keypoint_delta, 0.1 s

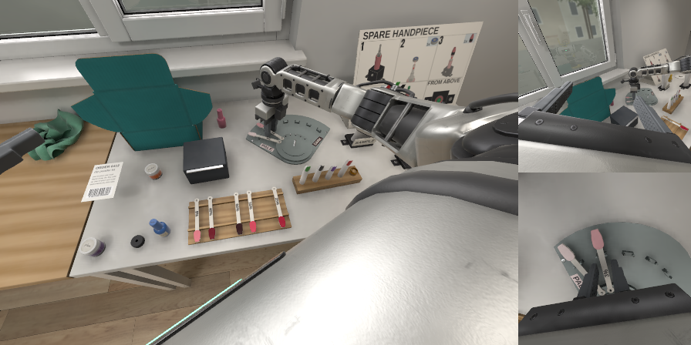R 41 503 520, 0 100 0, 66 0 76, 23. L -314 146 182, 41 7 91, 83 38 -41, 110. Base. Head -33 56. Camera 526, 0 83 56, 100 0 0

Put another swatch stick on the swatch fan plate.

R500500500503500504497500497 B500500500 E500500
